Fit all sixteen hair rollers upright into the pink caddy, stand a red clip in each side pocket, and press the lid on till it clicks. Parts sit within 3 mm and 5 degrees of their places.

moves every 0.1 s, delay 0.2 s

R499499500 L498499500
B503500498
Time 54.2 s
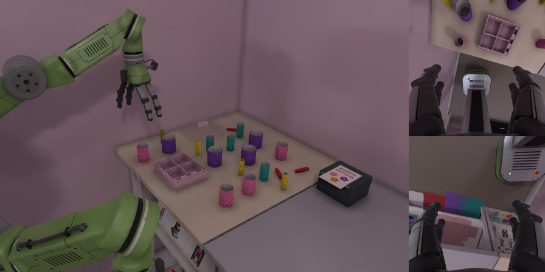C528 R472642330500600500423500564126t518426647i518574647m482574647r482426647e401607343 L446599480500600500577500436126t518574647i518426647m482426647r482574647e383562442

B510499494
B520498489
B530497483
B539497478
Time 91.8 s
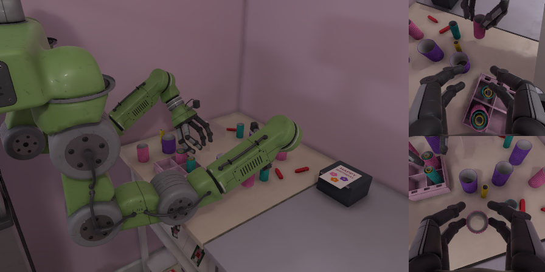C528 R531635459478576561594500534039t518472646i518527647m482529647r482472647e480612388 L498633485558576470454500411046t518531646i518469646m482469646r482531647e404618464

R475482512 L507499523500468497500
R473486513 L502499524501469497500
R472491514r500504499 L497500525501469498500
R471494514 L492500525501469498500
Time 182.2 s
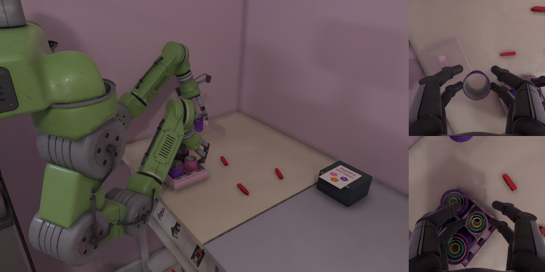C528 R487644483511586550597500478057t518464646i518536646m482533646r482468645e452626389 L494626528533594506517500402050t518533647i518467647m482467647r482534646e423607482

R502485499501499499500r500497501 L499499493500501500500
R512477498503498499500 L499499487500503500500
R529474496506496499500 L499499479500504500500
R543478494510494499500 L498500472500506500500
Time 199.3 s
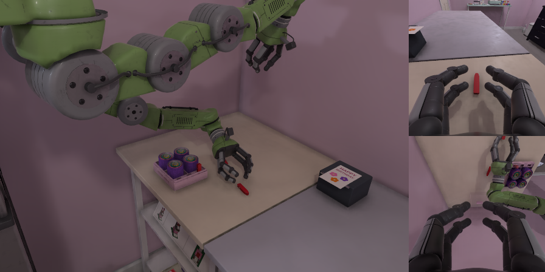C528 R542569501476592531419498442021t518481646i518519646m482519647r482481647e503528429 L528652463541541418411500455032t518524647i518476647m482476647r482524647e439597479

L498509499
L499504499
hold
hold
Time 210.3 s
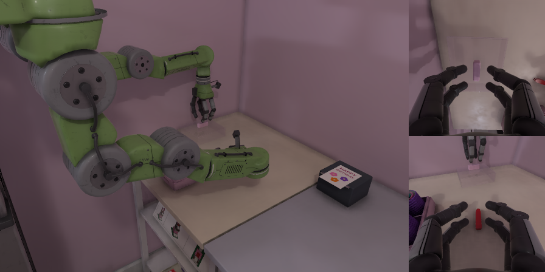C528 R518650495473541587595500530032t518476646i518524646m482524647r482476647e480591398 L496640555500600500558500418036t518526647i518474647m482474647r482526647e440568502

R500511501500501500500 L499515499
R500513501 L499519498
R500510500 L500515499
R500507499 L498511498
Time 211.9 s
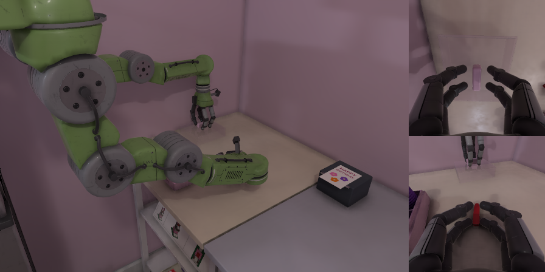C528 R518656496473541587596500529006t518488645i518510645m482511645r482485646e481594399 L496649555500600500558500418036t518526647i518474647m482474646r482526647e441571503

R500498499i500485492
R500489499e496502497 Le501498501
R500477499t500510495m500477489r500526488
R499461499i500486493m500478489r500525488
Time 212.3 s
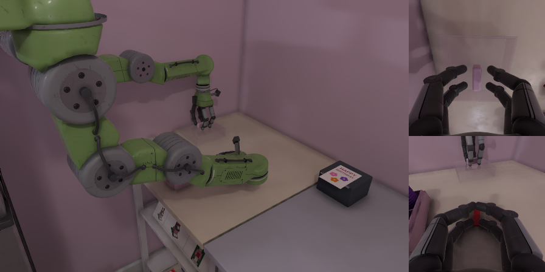C528 R518653496473541587596500529000t518493644i518504642m482510645r482486646e480595399 L496649555500600500558500418036t518526647i518474647m482474647r482526647e441571503

R499449500i500487493 Lr500500499
R499442500t500509496i500487494m500478490r500524489
R497445499501497498500i500488494m500479490r500523489
R491460493503489487500 Lr500500501
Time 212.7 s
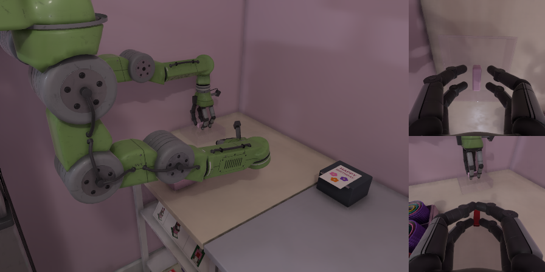C528 R518633496474541587596499529000t518493644i518504643m482511645r482487646e475590395 L496649555500600500558500418036t518526647i518474647m482474647r482526646e441571503

R483479488505480476500t500508496i500489494m500480491r500522490 Lr500500501
R479492484507475470500t500507497i500490495m500481492r500520491 Lm500499500
R478498483508473468500t500506497i500491496m500482492r500519491
R479502482509472468500i500492496m500483492r500518492
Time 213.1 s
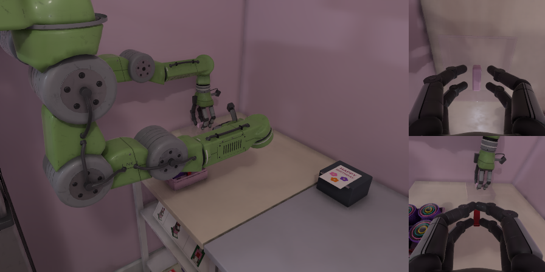C528 R513625492467545583583472548000t518493644i518504643m482511646r482487646e472588393 L496649555500600500558500418036t518526647i518474647m482474647r482526647e441571503

R479503482509471468500t500505498i500493497m500484493
R479503482509471469500m500485493r500517493
R480503482509471469500i500494497r500516493
R480504481510471469500t500496503i500507504m500500501r500502501
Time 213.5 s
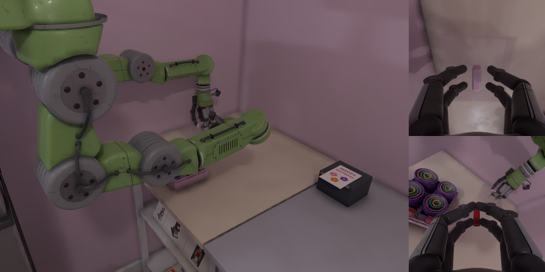C528 R504626484458553574538436567000t518493644i518504643m482511646r482487646e469590390 L496649555500600500558500418036t518526647i518474647m482474647r482526647e441571503

R481504481510470470500t500496502r500502500
R482504481509469471500i500506503m500500501r500503500
R483504482509469471500r500504499
R484504482509469471500m500498499r500505499
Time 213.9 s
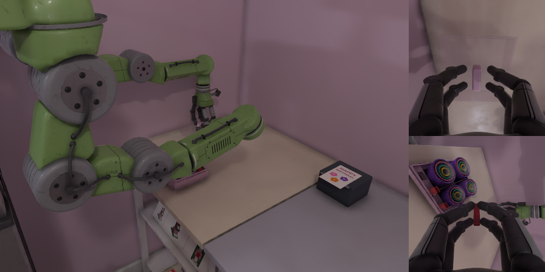C528 R497628477455562564480423561005t518489646i518510647m482513647r482486647e465592388 L496649555500600500558500418036t518526647i518474647m482474647r482526647e441571503

R485503482509468472500m500497499
R485502482509468472500m500496499
R485502483508467473500r500505498
R485502484507467473500m500495498 Lm500500499
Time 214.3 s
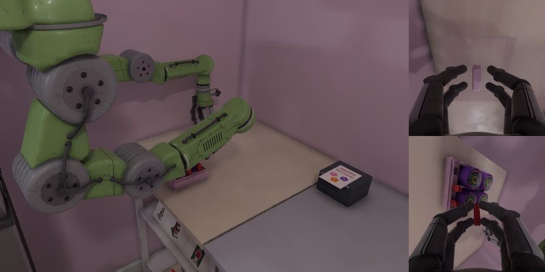C528 R491629469457573553430436531007t518489646i518511647m482514648r482487648e460595385 L496649555500600500558500418036t518526647i518474647m482474647r482526647e441571503

R486501485507467474500
R486501485506467475500m500494498r500505498
R486500485505466475500m500494498 Lm500500501
R486499486504465475500 Lm500500501
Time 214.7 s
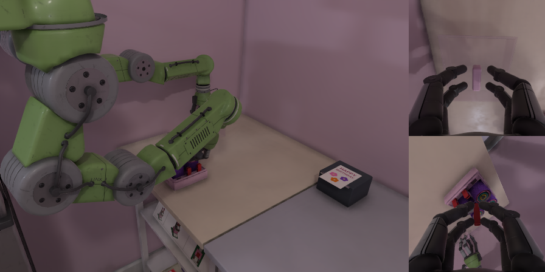C528 R485630463465583542407467486007t518489646i518511647m482514647r482487647e455597382 L496649555500600500558500418036t518526647i518474647m482474646r482526647e441571503

R486500487503467477500m500493497r500506497
R490511491502477484500 Lr500501500
R494522495501487491500
R497522497m500493497
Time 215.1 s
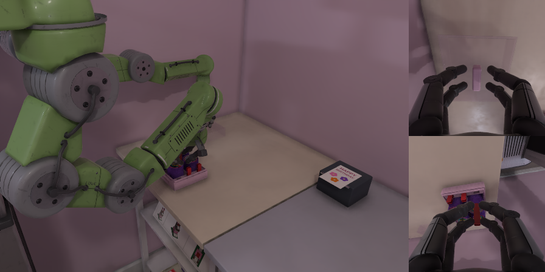C528 R481632458476591533416498446007t518489646i518511647m482513647r482487647e450601379 L496649555500600500558500418036t518526647i518474647m482474647r482526647e441571503

R499513499m500492497r500507498
hold
R500501499500500500500r500508497
hold
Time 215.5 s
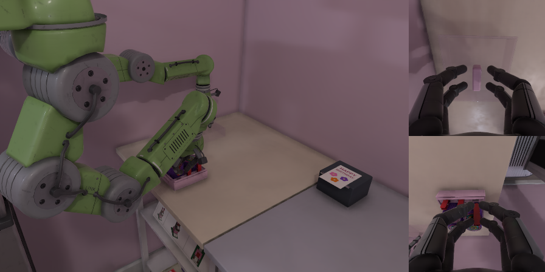C528 R480638457477592532419500442007t518489646i518511647m482513647r482487647e449604378 L496649555500600500558500418036t518526647i518474647m482474647r482526647e441571503

Rr500509497
Rm500492497
R500500500m500491497r500509497
R500504501
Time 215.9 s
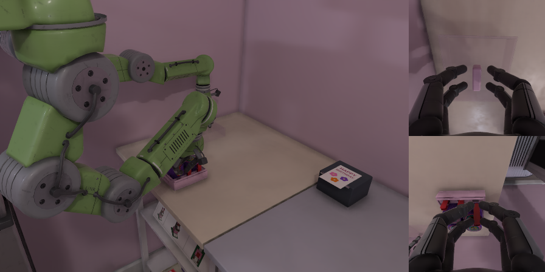C528 R480638457477592532419500442007t518489646i518511647m482513647r482487647e449604378 L496649555500600500558500418036t518526647i518474647m482474647r482526647e441571503

R501508502499501499500r500510497
R500508501
R500505500m500490497
R501502498r500510496
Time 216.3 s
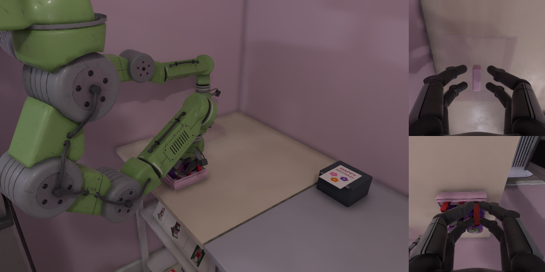C528 R480641458478592532418500443007t518489646i518511647m482513647r482487647e450605379 L496649555500600500558500418036t518526647i518474647m482474647r482526647e441571503

R502501496
R501502496
R500504498m500489496r500511496 Lr500500499
R499509500 Lr500500499
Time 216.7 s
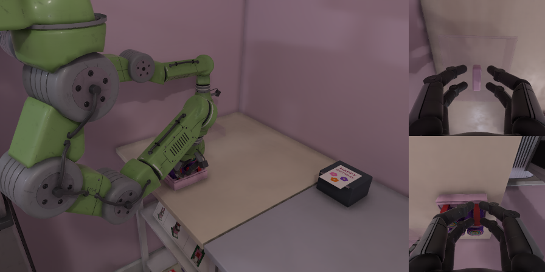C528 R481642457478592532418500443007t518489646i518511647m482513647r482487647e449605378 L496649555500600500558500418036t518526647i518474647m482474647r482526647e441571503

R499514501r500511495 Lr500499500
R499513500 Lr500500501
R499509500m500488495
R499505500r500511495
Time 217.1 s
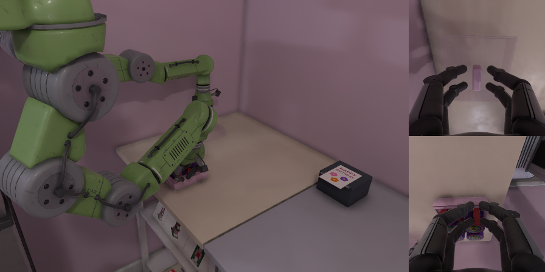C528 R481647457478592532418500443007t518489646i518511647m482513647r482488647e449607378 L496649555500600500558500418036t518526647i518474647m482474647r482526646e441571503

hold
Rm500488495r500512495
R499499499
Rt500497500i500503500m500491495r500509495
Rt500492500i500508500m500496496r500504496
Rm500497496r500503496
